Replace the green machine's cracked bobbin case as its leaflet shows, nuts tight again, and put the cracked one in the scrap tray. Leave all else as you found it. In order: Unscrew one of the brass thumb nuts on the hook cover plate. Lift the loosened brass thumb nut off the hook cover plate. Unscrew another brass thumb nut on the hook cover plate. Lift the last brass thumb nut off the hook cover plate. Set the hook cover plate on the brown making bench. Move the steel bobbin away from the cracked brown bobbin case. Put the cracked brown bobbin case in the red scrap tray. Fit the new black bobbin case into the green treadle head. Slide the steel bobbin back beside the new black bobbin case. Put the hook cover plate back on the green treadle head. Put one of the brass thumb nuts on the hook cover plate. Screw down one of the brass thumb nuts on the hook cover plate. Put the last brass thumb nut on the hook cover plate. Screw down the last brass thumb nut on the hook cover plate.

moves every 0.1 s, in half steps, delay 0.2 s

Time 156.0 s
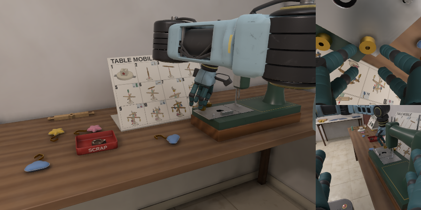C518 R659524446401507485486509599111t519434631i519566631m481566631r481434631e708551384 L538565455476597508469500405030t519523631i519477632m481477631r481523631e513505386

L505498479500350500500
L509500481500348500500
L511500485498348501500e534512512
L515502487498348501500e525510511
L517504490498350501500
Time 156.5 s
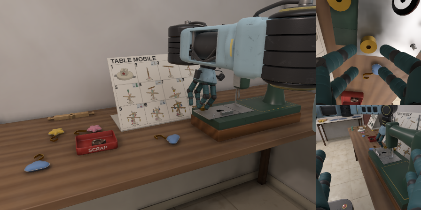C518 R659524446401507485486509599111t519434631i519566631m481566631r481434631e708551384 L538565451482597483567500426030t519523631i519477632m481477631r481523631e520508390

L517506493498350501500
L518506497500350500500t500496500i500506499m500505500r500496500
L516506501500348500500
L512506503500356500500t500496500r500496500e461518477
L510502503500394500500t500496500i500505500m500505500r500496500e469510481
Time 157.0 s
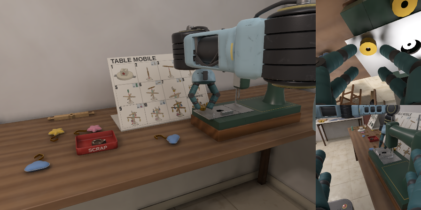C518 R659524446401507485486509599111t519434631i519566631m481566631r481434631e708551384 L543566450506597475598500521026t519521631i519479631m481479631r481521631e519511389

Lt500501500i500499500r500496500e483502490
Lt500499500i500501500m500501500r500499500
Lt500495498i500508497m500507497r500493497
L498500497t500489496i500517494m500514494r500486494
Lt500487495i500520491m500518492r500482492
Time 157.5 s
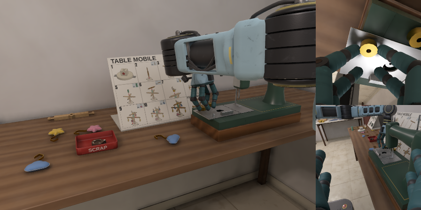C518 R659524446401507485486509599111t519434631i519566631m481566631r481434631e708550384 L545566451518597482571500570021t519519631i519481631m481484631r481517631e515512387

L496498495500524500500t500486495i500521491m500515493r500485493
L491498491500570500500i500521491
L487498492500610500500t500485495i500521491m500510495r500490496
L484498492500636500500
L481498494500646500500r500490495
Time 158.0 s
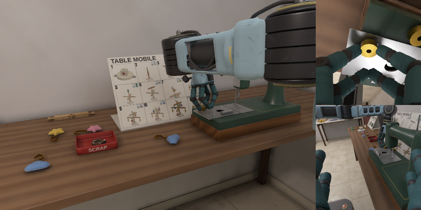C518 R659524446401507485486509599111t519434631i519566631m481566631r481434631e708551384 L544567451514597478584500555016t519517630i519484630m481495627r481506627e518512388

L480498497500650500500e521482512
L481498501500652500500e509480506
L482498506500652500500e496482498
L483498507500652500500e485484496
Re500500503 L487498509500652500500e475486489
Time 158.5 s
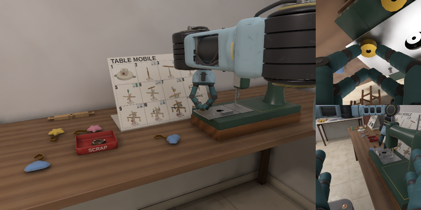C518 R659524446401507485486509599111t519434631i519566631m481566631r481434631e708551384 L540567450490597477591500459016t519516630i519484631m481495627r481506627e521509390

L489498513500652500500e468484486
L493498515500652500500
L498498514500650500500
L501498514500650500500
L505498514500650500500i500523490e457496472
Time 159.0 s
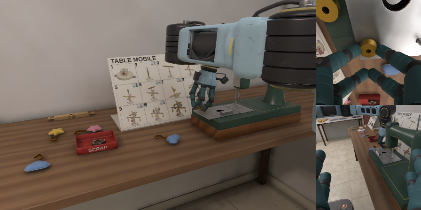C518 R659524446401507485486509599111t519434631i519566631m481566631r481434631e708552384 L537567454475597498509500400016t519516630i519484631m481495627r481506627e514506387

L509498513500652500500e456492470
L511498509500652500500
L515498507500652500500
L515498504500652500500
L517498500500652500500t500488495i500522490r500491495
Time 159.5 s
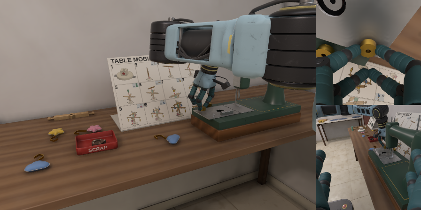C518 R659524446401507485486509599111t519434631i519566631m481566631r481434631e708551384 L539567457485597521418500442016t519516630i519483631m481495627r481506627e506505381

L516498495502652499500e481510484
L516498491502650499500e489510491
Re500498500 L516498488502650499500e498512497
L514498485502652499500t500487495i500523489r500490495e509514509
L510498483500652500500
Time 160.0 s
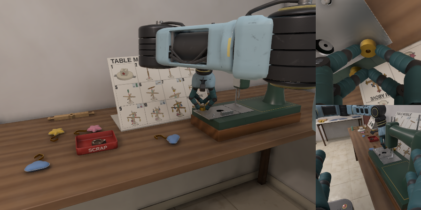C518 R659524446401507485486509599111t519434631i519566631m481566631r481434631e708551384 L543567458510597523409500541016t519516630i519483631m481495627r481506627e502507377

L506498481500652500500
L508498484500628497500
L507498490500584497500
L511498495
Li501519491
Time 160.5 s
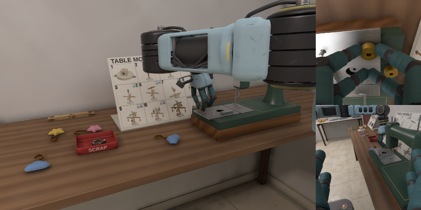C518 R658524446401507485486509599111t519434631i519566631m481566631r481434631e708551384 L544567454525597504483500599012t520515630i519486630m481495627r481506627e505510380

hold
Li501518492r500491496
hold
Lt499492497i501514495m500507497r500493497
L513496498t499497499i500505498m500502499r500498499
L513494498t500501500i500499500m500499500r500501500
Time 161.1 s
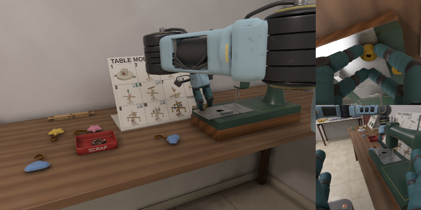C518 R658524446401507485486509599111t519434631i519566631m481566631r481434631e708551384 L544567454525597502495499600012t520514630i519486630m481495627r481506627e506510381

Lt500503500i500497500m500497500r500503500
Lt500504500i500496500m500495500r500505500
Lt499506500i500495500m500489502r500510502
Lt499507501i500494500m500488503r500512503
Lt499504501i500496500m500489503r500511503
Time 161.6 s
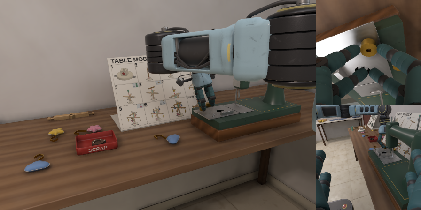C518 R659524446401507485486509599111t519434631i519566631m481566631r481434631e708551384 L546566454526597502496500600023t520520630i519481631m481489628r481511628e506510381

Lt499501500
Lt499499500m500495501r500504501
L499496498m500497501
L500482500500494500500r500502501
L501470504500482500500
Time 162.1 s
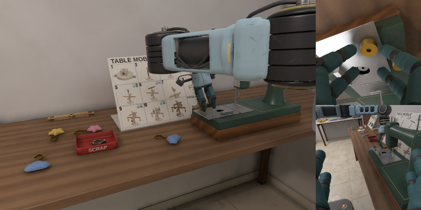C518 R659524446401507485486509599111t519434631i519566631m481566631r481434631e708551384 L546566454526597501495500600030t519523631i519477631m481478631r481522631e506510381

L505470514500456500500e500484500
L509480523500430500500e502484503
L511490532500410500500e505486504
L510496535500400500500e509486509
L510496535502398499500
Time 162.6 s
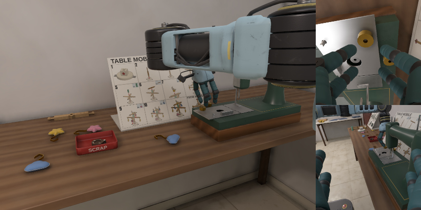C518 R659524446401507485486509599111t519434631i519566631m481566631r481434631e708551384 L547562458524597509464500593030t518523631i519477631m481477631r481523631e506507381

L508496534502396499500
L508496531502396499500
L508496531502396499500
L504498529500394500500
L506498528500394500500e542488527
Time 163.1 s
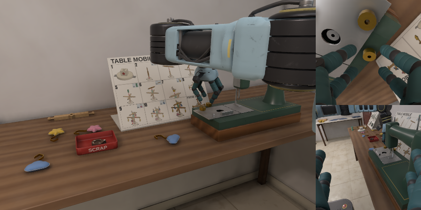C518 R659524446401507485486509599111t519434631i519566631m481566631r481434631e708551384 L548562465512597523411500547030t518523631i519477631m481477631r481523631e509505383

L504498526500394500500e548486529
L504498522503400500500e550484528
L503498515503428500500e540490521
L500498507e524496512
Le509500506
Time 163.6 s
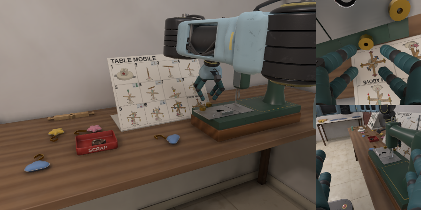C518 R659524446401507485486509599111t519434631i519566631m481566631r481434631e708551384 L549562471495597525402500480030t518523631i519477631m481477631r481523631e518503389

Re498496501
L498498497500498500500
hold
hold
hold
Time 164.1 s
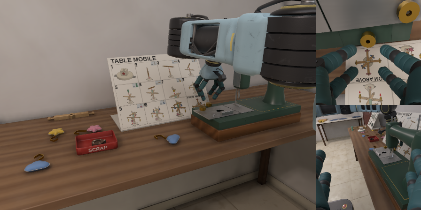C518 R659524446401507485486509599111t519434631i519566631m481566631r481434631e708551384 L549561471493597525404500473030t518523631i519477631m481477631r481523631e519503389

L499510498
L499522498
L499530498
L499528498t500495500i500505501m500505500r500494500
L499522496i500509501
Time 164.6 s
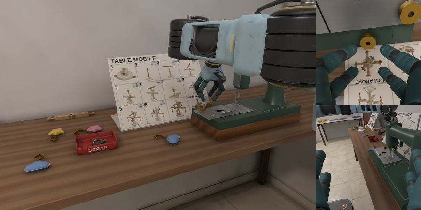C518 R659524446401507485486509599111t519434631i519566631m481566631r481434631e708551384 L549565472493597525404500473030t518523631i519477631m481477631r481523631e519505389

L499514496t500495500i500504500m500505500r500494500
Lt500495500i500506500m500505500r500495500
Lt500498500i500504499m500503499r500496499
Lt500494498i500512496m500510497r500490496
Lt500490495i500519492m500516493r500484492
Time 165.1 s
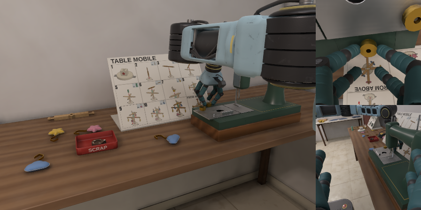C518 R659524446401507485486509599111t519434631i519566631m481566631r481434631e708551384 L549567472493597525404500473019t518518631i519482632m481483631r481516631e519506389

Lt500488495i500520491m500516493r500484492
Lt500487495i500521491m500513494r500487494
L499486498m500508497r500492497
Re498500504 L498464497e500478500
L496456474500482500500
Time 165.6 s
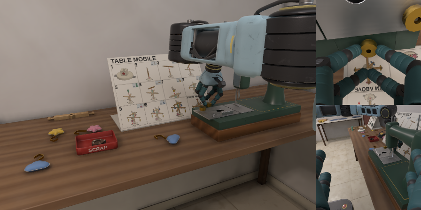C518 R659524446401507485486509599111t519434631i519566631m481566631r481434631e708551384 L549567472493597525404500473016t518517630i519484631m481494627r481505627e519506389

L491464433500450500500
L485482395500420500500
L481494365500398500500
L479500359500386500500e445486461
L482502367499378498500e463488473
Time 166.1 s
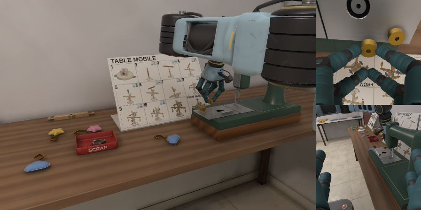C518 R659524446401507485486509599111t519434631i519566631m481566631r481434631e708551384 L547561456483596520424500436016t518517630i519484631m481494628r481505627e511501385

L487502393497370500500e482494486
L491502427497362500500e505500504
L496500454497356500500
L499500468497354500500
L502500476498352501500
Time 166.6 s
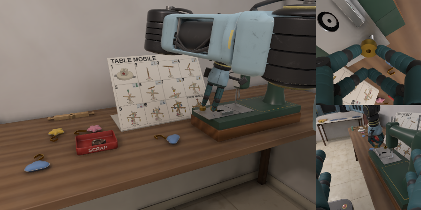C518 R659524446401507485486509599111t519434631i519566631m481566631r481434631e708551384 L545562439475597502495501400016t518517630i519484631m481494628r481505627e507500382

L507500480498352501500e522514516
Re503498500 L510500483498352501500e513512511
L512498486500352500500e504514505
L515498489500352500500e493514498
L514500492500352500500e485514493
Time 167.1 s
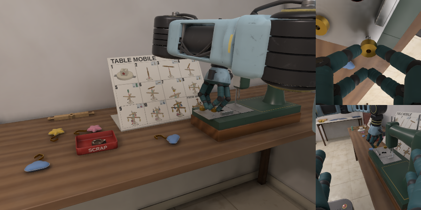C518 R659524446401507485486509599111t519434631i519566631m481566631r481434631e708551384 L546562435486597479582500443016t518517630i519484631m481494628r481505627e510503384

L515500497500352500500e481512487
L517498500500352500500e474508482
L513498501498376501500
L508498501499420498500
hold
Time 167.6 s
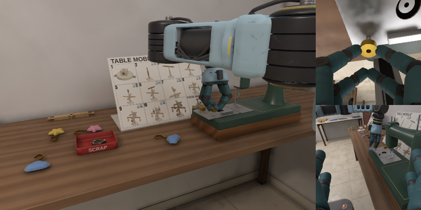C518 R659524446401507485486509599111t519434631i519566631m481566631r481434631e708551384 L550562434510597477592500539016t518517630i519484631m481494628r481505627e506505381

hold
hold
L499498496
hold
hold
L499508498
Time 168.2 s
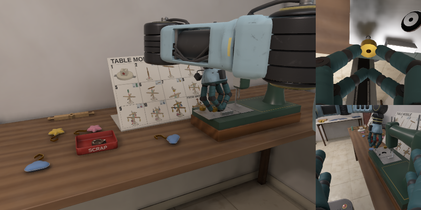C518 R659524446401507485486509599111t519434631i519566631m481566631r481434631e708551384 L551562435514597478584500554016t518517630i519484631m481494628r481505627e505505380

L497516500
L497522500
L498520497
L498514497
hold
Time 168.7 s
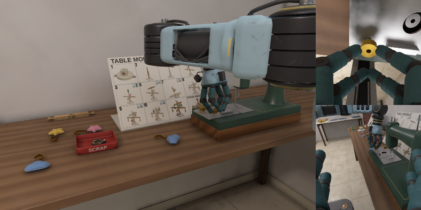C518 R659524446401507485486509599111t519434631i519566631m481566631r481434631e708551384 L551564435514596478584500554016t518517630i519484631m481494628r481505627e505506380

hold
L499500498
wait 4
L499500498
hold
hold
L495500496500546500500
L489500495501592502500
